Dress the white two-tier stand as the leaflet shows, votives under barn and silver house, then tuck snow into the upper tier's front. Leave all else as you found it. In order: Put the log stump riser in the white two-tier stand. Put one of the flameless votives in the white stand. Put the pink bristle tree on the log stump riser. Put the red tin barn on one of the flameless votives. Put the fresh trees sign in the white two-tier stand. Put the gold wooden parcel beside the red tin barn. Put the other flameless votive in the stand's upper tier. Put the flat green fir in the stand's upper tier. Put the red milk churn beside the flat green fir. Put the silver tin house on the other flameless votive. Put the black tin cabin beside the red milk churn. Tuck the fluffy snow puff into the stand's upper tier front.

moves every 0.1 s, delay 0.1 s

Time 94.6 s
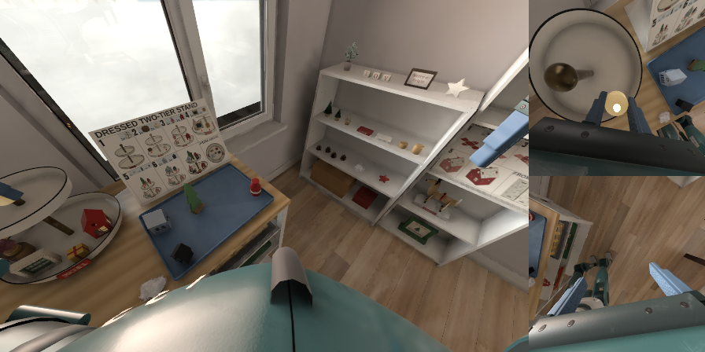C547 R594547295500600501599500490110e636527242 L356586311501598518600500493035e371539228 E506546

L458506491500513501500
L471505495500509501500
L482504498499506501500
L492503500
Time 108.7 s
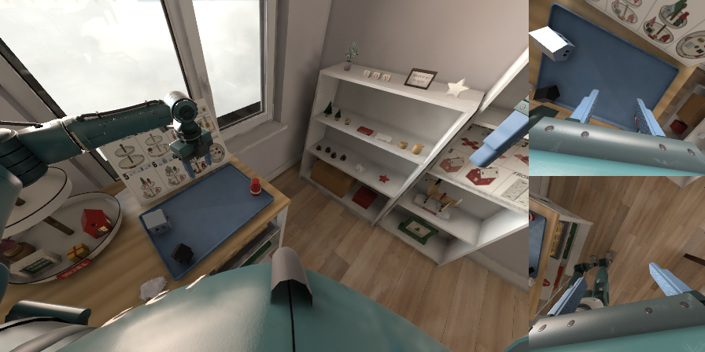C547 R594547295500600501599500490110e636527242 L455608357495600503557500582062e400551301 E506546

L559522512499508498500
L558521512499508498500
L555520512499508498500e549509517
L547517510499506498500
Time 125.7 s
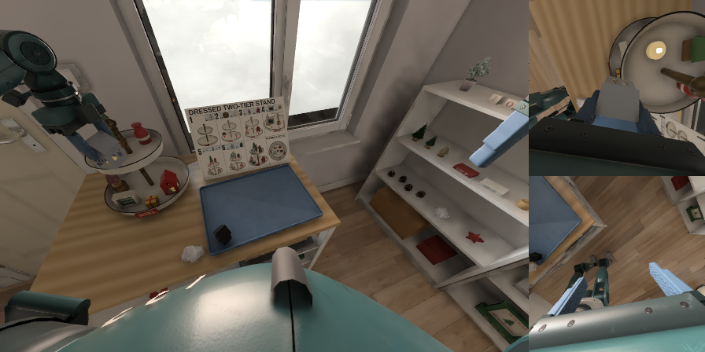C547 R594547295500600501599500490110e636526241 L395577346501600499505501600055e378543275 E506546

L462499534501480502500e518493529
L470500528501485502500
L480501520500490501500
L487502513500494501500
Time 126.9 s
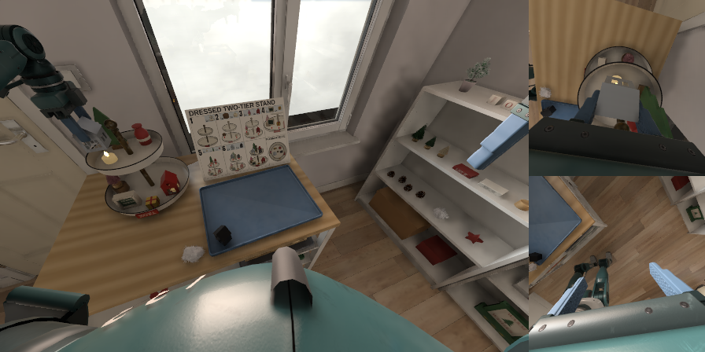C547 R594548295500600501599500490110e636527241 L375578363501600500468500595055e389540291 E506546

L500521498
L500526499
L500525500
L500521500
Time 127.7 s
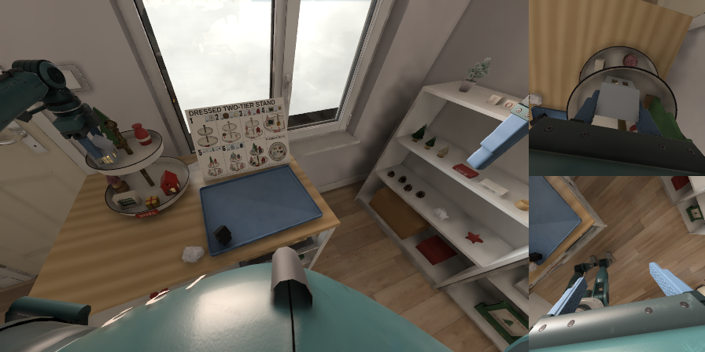C547 R594548295500600501599500490110e636527241 L375593363500600500468500595055e387546289 E506546

L500502500
hold
hold
hold
hold
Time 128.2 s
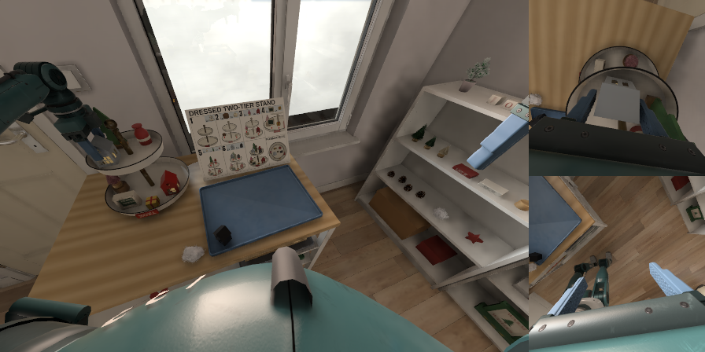C547 R594548295500600501599500490110e636527241 L375593363500600500468500595069e387546289 E506546

hold
L501500500
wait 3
L500492501
L500483501
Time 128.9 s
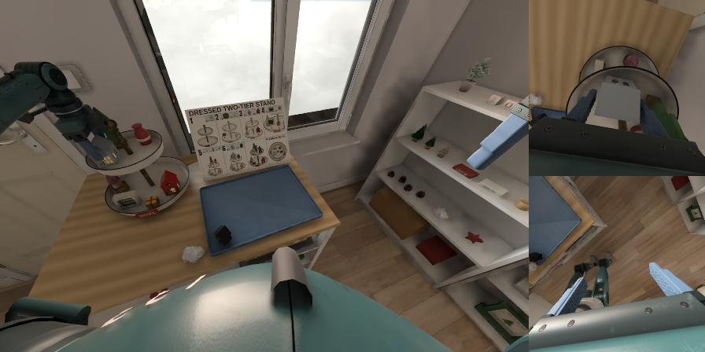C547 R594548295500600501599500490110e636527241 L376593363500600500468500595069e387547289 E506546

L500476500
L499474500
L500477500
L501481499
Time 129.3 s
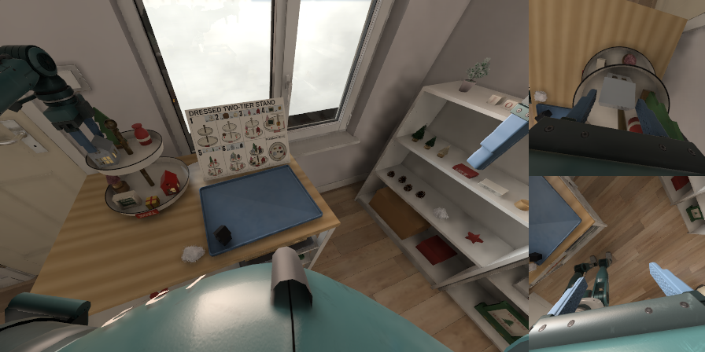C547 R594548295500600501599500490110e636527241 L375584363500600500468500595069e388543290 E506546

L505487496499501500500
L508492493499503501489
L510496491499503502500e493499489
L511499490500503502500e491497489
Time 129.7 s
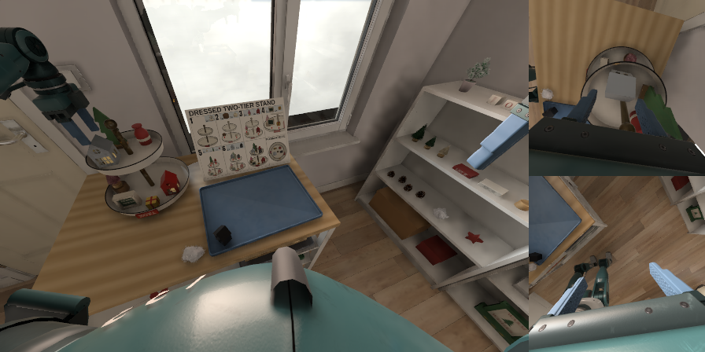C547 R594548295500600501599500490110e636527241 L377578361499600499470501595063e387542289 E506546

L513501490500503502500e492502490
L513502490499503502500e494502492
L511504490499503502500
L511504490499504502500
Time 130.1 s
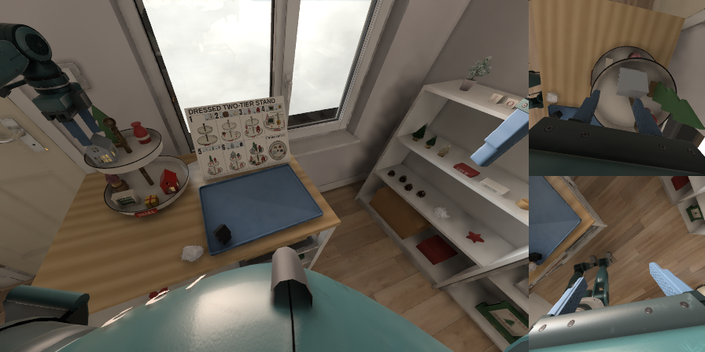C547 R594546295500600501599500490110e636526242 L382577357495600499474500596058e384540284 E506546

L512504490499504501500
L513504490499504501500
L517507488500505502500
L524510485500508503500
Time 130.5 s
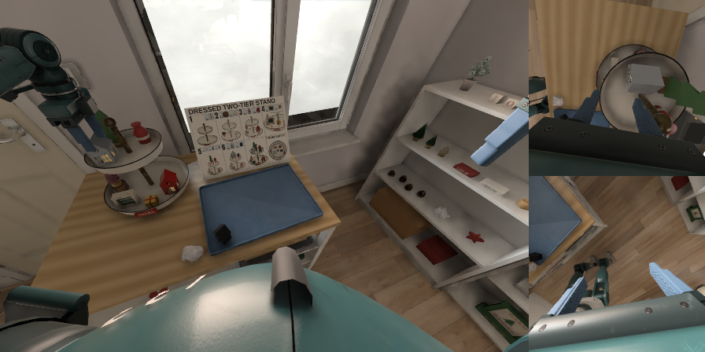C547 R594546295500600501599500490110e636526242 L387578352492600498479500598058e382541281 E506546

L536515480499514503500
L546520476499519503500
L552524474500522503500
L555526475500525502500
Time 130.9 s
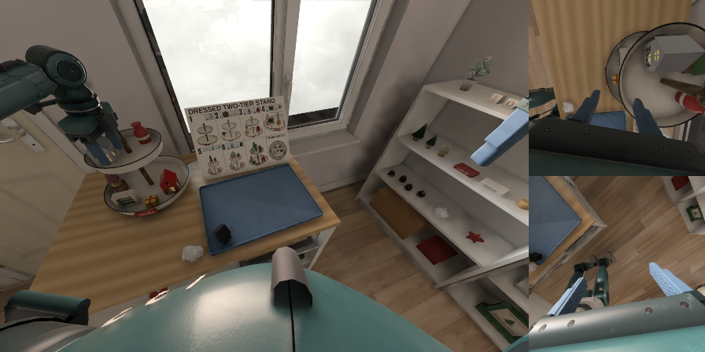C547 R594546295500600501599500490110e636526242 L402585344487599500499500600058e379543276 E506546

L556527476499525501500e503503506
L557528478499524500500
L557528478500522500500
L557529477500519500500
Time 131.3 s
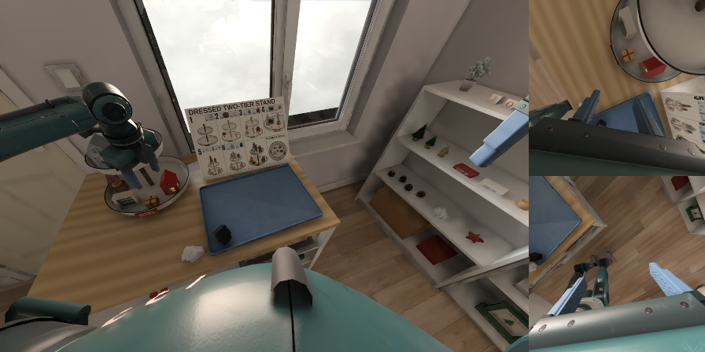C547 R594547295500600501599500490110e636526241 L425597334485599505534500594058e380546278 E506546

L556529477500515500500
L555530476500511499500
L553529476500508499500e527516530
L551527477500506499500e533516531
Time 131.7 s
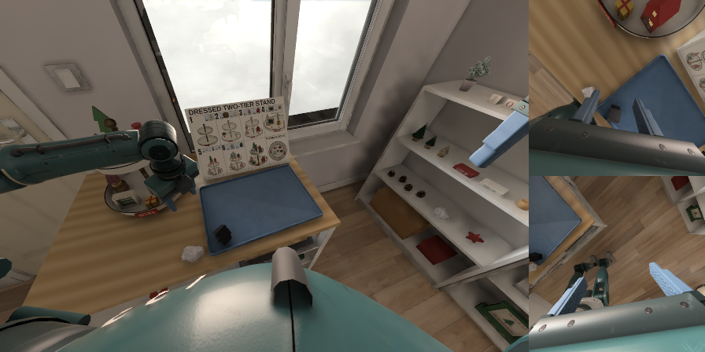C547 R594547295500600501599500490110e636526241 L449610324485599509555500584058e388553289 E506546

L544523480500504500500
L534519484
L523513489
L514508493
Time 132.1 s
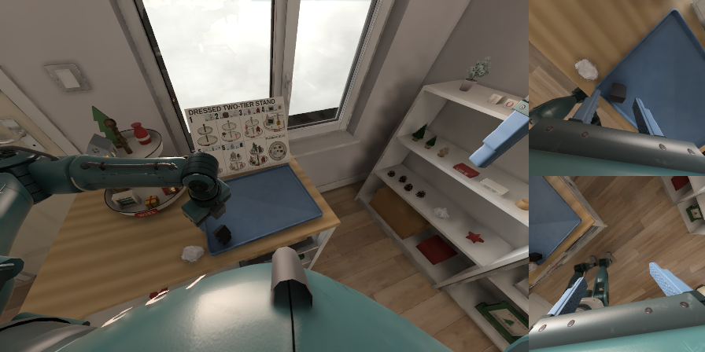C547 R594547295500600501599500490110e636526241 L468620315486598510560500580058e401560300 E506546

L506504497500501499500
hold
L500500500
hold
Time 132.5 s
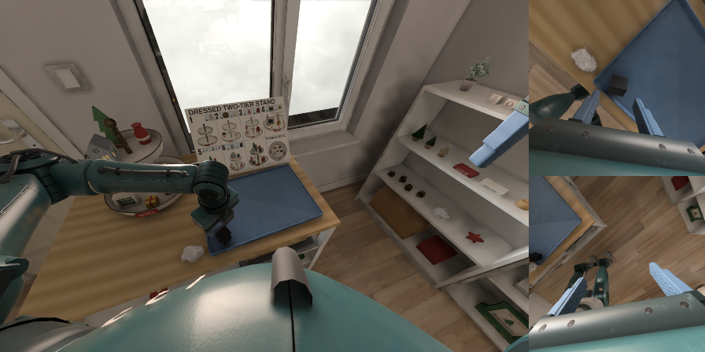C547 R594547295500600501599500490110e636526241 L471622314486599511561500580058e404562302 E506546

L500501500
L499508502
L497516503
L496526504
L495533505500501500500
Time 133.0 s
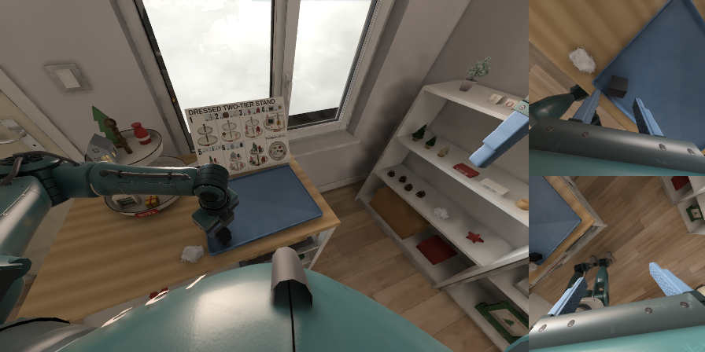C547 R594547295500600501599500490110e636526241 L471625314486599510561500579058e404563302 E506546

L495532504e501509497
L496526503
L498517502
L499511501500500500469
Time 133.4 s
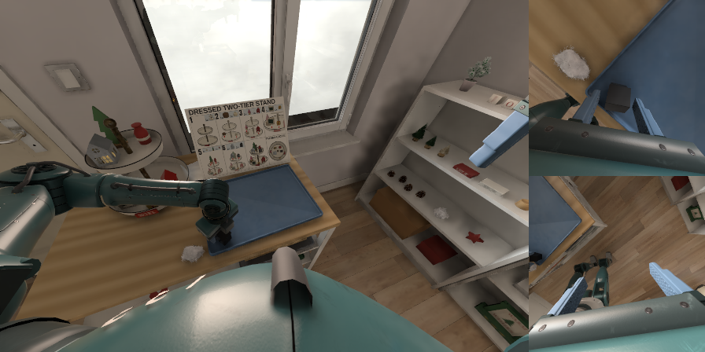C547 R594547295500600501599500490110e636526241 L469638316486599510561500579058e404568300 E506546

hold
L500501500
hold
hold
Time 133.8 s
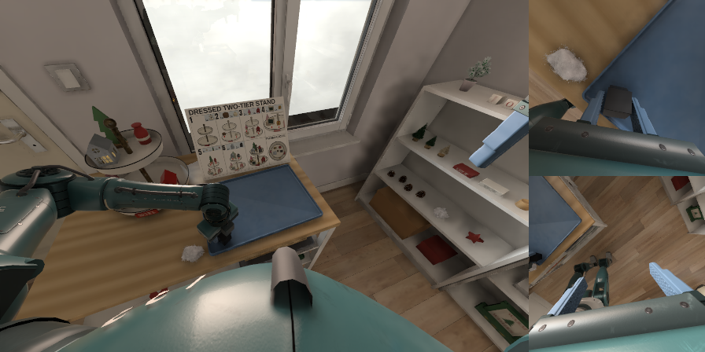C547 R594547295500600501599500490110e636526241 L469641316486599510561500579040e404569300 E506546

hold
hold
hold
L500492500
L500484501
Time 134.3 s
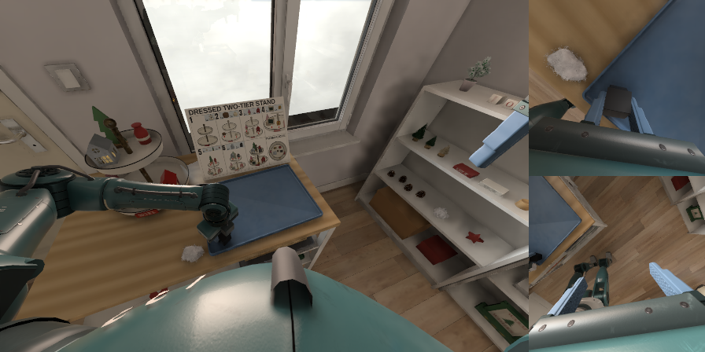C547 R594547295500600501599500490110e636526241 L469641316486599510561500579037e404569300 E506546

L499478502
L497474503500499500500
L490469510500497500500
L482464517500495501500
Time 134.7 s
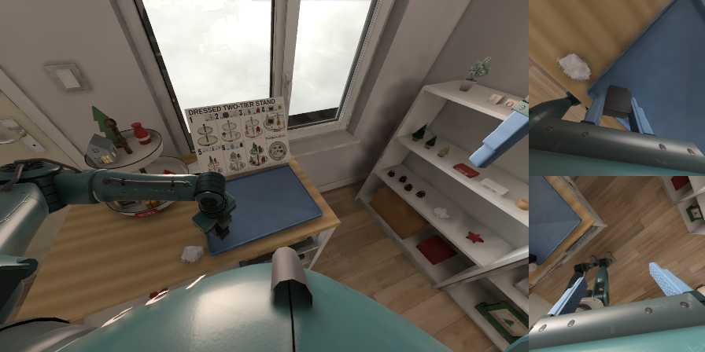C547 R594547295500600501599500490110e636526241 L468631317487599510561500580037e402565300 E506546

L474459526500493501500
L468456532500491500500e482474490
L464456534500488500500e483475489
L462458534500486501500e487477491
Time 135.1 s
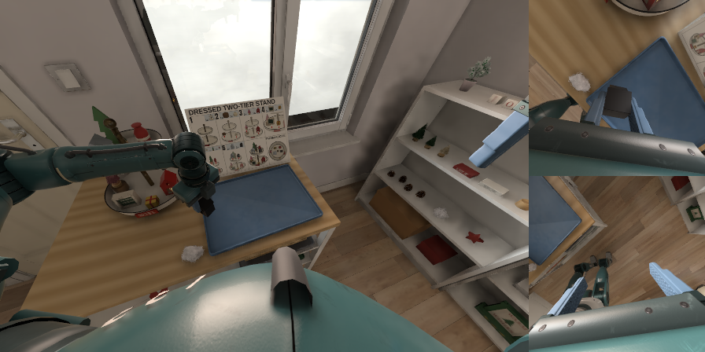C547 R594547295500600501599500490110e636527241 L456613329485599509551500586037e395556296 E506546

L460461535500484501500
L459462536500482501500
L458464536501481501500
L457465536501480501500
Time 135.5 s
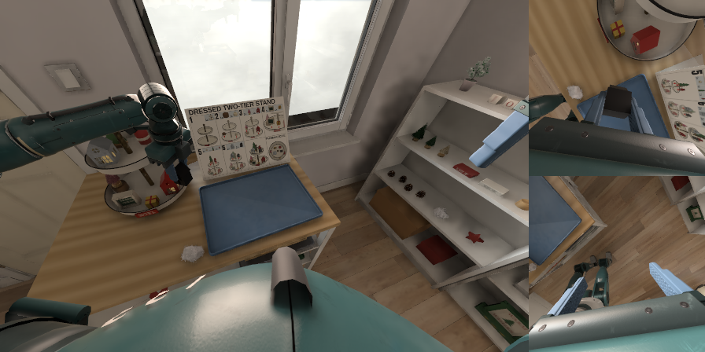C547 R594547295500600501599500490110e636526241 L439596344483599504528501596037e391548293 E506546

L455469537500479501500
L454474538500478501500
L453481538501478501500
L454487537501479501500e515490513
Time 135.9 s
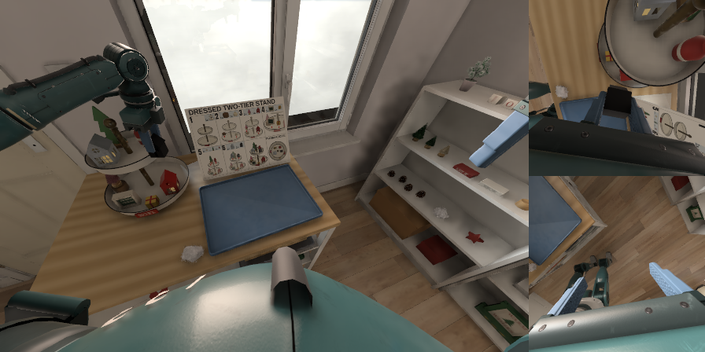C547 R594547295500600501599500490110e636526241 L420583359483599498496501600037e392543295 E506546

L459495532501482501500e517490516
L467499527501485502500
L478503519501489502500
L487504511501494501500
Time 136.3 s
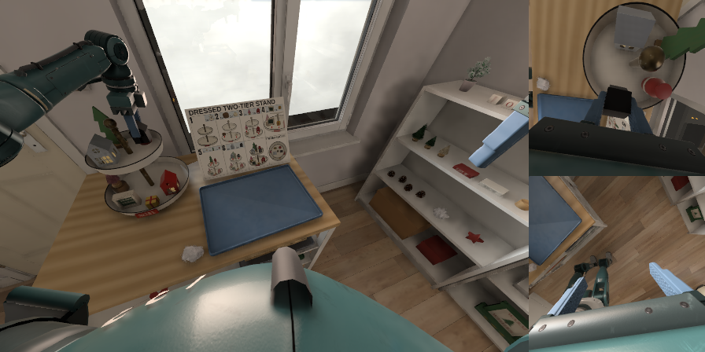C547 R594547295500600501599500490110e636526241 L404581372484599494471501596037e400540301 E506546

L494502505
L498501502500499501500
hold
hold
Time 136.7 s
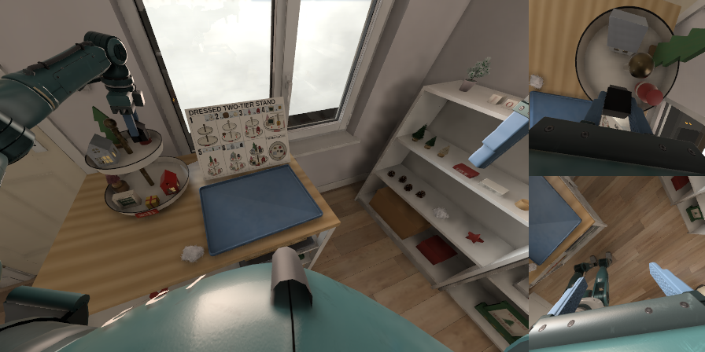C547 R594547295500600501599500490110e636527241 L402581374483598494467500594037e402540303 E506546

hold
hold
L499507499500501500500
L498515499
L497521500
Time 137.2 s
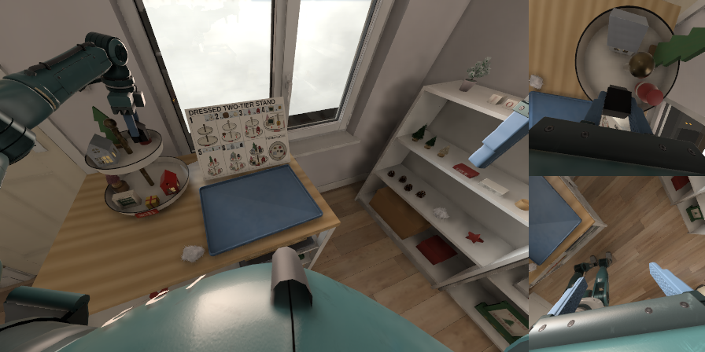C547 R594547295500600501599500490110e636527241 L402583374483598494468500595037e402540303 E506546

L498523500
L500520500
L501516500
L500511500
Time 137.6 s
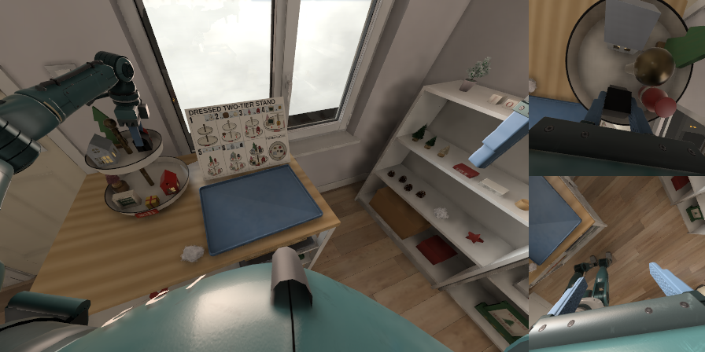C547 R594547295500600501599500490110e636527241 L401592374483598494468500595037e401544303 E506546

L500507500500500499514
hold
hold
L500500500
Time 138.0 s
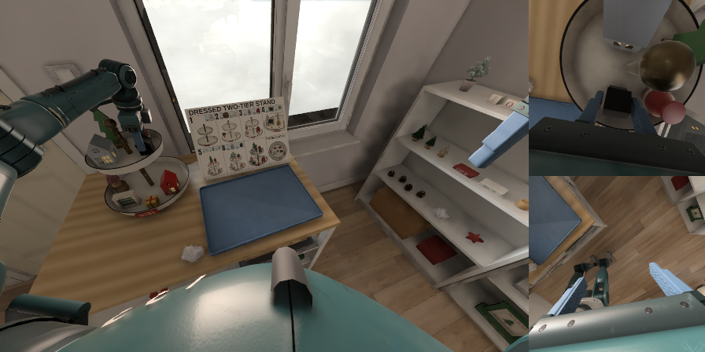C547 R594547295500600501599500490110e636527241 L401595374484599494468500595051e401546302 E506546

hold
hold
L501492500
L503483501501500501500
L505474502
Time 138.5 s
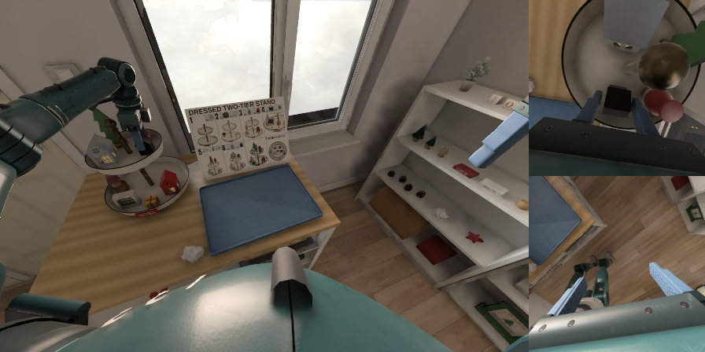C547 R594547295500600501599500490110e636527241 L401593374484599494468500595051e401546302 E506546

L506472500500500500527
L510477494
L514487485
L522499471e478501481
